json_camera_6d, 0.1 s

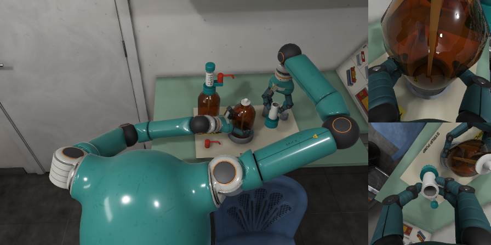R 344 -58 1135, 3 68 73, -74 -48 47, 22, tips 0 -21 145, 12 18 146, -12 18 146. L 244 5 1270, 79 -1 62, 49 62 -61, 87, tips 0 54 145, 12 -50 146, -12 -51 146. Base. Camera 1880, -3 -68 -73
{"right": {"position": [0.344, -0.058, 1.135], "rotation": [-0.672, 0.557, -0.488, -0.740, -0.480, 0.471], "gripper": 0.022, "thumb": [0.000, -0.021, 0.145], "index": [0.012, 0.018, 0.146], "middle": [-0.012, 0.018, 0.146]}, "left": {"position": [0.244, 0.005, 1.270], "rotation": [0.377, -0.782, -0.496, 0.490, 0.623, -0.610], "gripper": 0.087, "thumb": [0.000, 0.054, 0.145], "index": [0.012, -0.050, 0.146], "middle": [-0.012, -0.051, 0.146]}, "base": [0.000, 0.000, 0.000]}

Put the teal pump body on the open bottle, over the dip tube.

{"right": {"position": [0.337, -0.079, 1.116], "rotation": [-0.369, 0.689, -0.624, -0.929, -0.255, 0.268], "gripper": 0.007, "thumb": [0.000, -0.005, 0.138], "index": [0.012, 0.004, 0.142], "middle": [-0.012, 0.005, 0.142]}, "left": {"position": [0.244, 0.005, 1.270], "rotation": [0.376, -0.783, -0.495, 0.489, 0.622, -0.612], "gripper": 0.072, "thumb": [0.000, 0.018, 0.140], "index": [0.012, -0.020, 0.143], "middle": [-0.012, -0.020, 0.143]}, "base": [0.000, 0.000, 0.000]}
